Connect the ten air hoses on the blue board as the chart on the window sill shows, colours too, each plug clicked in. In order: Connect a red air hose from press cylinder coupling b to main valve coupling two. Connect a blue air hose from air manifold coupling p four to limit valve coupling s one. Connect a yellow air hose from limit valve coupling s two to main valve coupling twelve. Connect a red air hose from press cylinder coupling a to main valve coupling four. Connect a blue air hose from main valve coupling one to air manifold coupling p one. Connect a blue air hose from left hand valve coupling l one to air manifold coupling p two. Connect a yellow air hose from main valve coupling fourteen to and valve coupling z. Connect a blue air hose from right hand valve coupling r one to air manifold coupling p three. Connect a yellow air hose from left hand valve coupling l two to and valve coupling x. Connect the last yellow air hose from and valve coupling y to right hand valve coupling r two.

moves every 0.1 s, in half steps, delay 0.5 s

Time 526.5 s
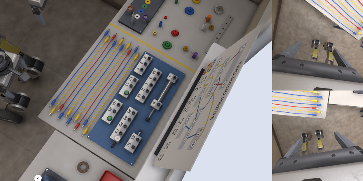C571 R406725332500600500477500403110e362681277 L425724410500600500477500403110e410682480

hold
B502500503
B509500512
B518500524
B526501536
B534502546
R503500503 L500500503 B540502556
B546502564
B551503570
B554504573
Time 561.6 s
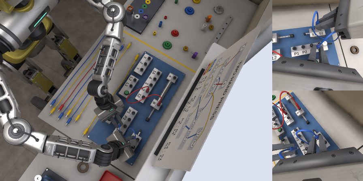C571 R518768287553577536556500417011e418715284 L500767299539579452421502439011e494706395

hold
hold
L500500500500498500500
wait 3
R501508499 L499508499
R503516497 L497516497
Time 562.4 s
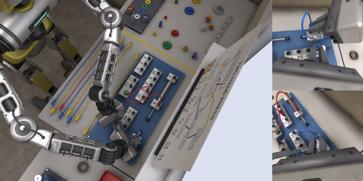C571 R520770288553577536556500417011e422717286 L502770295540576449422500438011e491710392

R503522500 L497522497
R501520501 L499524499
R500518500 L500526500501500501500
R499518499500500500500 L501538501506500503500
L503548503509500505500e488518492
R499516499 L503556503510500507500
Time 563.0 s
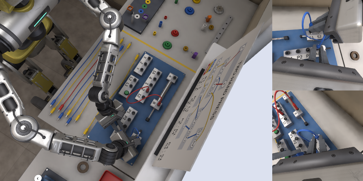C571 R521771288553577536556500417011e423718287 L502771295541576450422500437011e491711392

R499526499500500506500 L503556503
R497538497499500510500 L502546504
R494550497499498513500 L500526503504500504500
R493562499498498514500e520512516 L500510503501500501500
R491558497 L499500501501500501500
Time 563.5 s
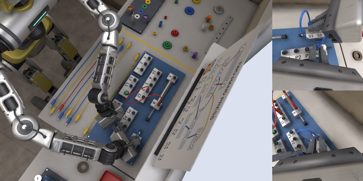C571 R521773288555576536555499417011e423720288 L502774295541576450422501437011e489713391

R491550497 L499494501
R494532497496500507500
R496512499499500501500
R499500499 L499494501500500500500
R499494499499502501500
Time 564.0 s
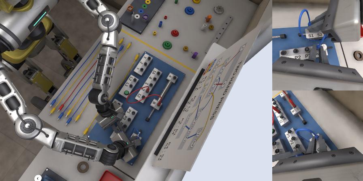C571 R521776288553577536556501417011e425720289 L502776295541576449422501437011e489714391

hold
hold
R499492499500500500510 L499494501500500500510
R499492499500500500508 L499494501500500500508
hold
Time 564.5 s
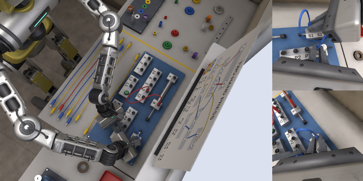C571 R521776288553576536556501417011e424720288 L502776295540576450422500438011e490714391

hold
R499502499 L500500503
R488494492 L489490514
R476484485 L477478530
R464474477497498503500 L465464546506502500500e528460526
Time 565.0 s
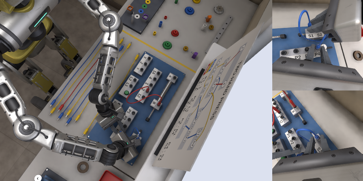C571 R521775288553577536556500417019e423719288 L502775295540576450422500438021e490713391

R455468472490496507500 L455458559513506501500
R455468472483496515500 L458458562523512502500
R457472476479494522500 L464464562531516502500e509450517
R460472478478494523500e496452496 L473468563537518502500e502468504
R457472479477494525500 L485474568537518502500e509464520
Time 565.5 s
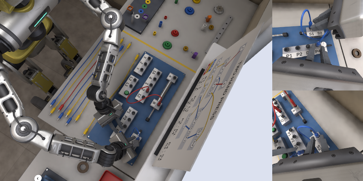C571 R519774286553577536555500417019e421718286 L500773297540576450422500438019e492711394

R456470483475492523500 L496480574535520503500
R456472491475492523500 L506484575535520500500
R455476496477494525500 L513492573537518502500
R452474501478494523500 L520494572537518502500
R452476510478492523500 L526498571534518502500
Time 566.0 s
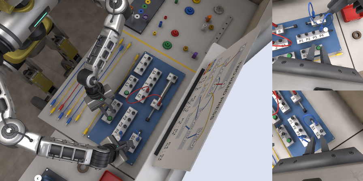C571 R507765279540588525559496420019e415708282 L489762314535586464415513448019e497699400

R451480517477492525500 L528502573534518502500e511488524
R453484524475494523500 L529504571537518502500e508488521
R453488527477494522500 L530506570535518500500e508494518
R454496528478492523500 L532508568535518500500e509498520
R454504531477492525500 L532512568535518500500e508500515
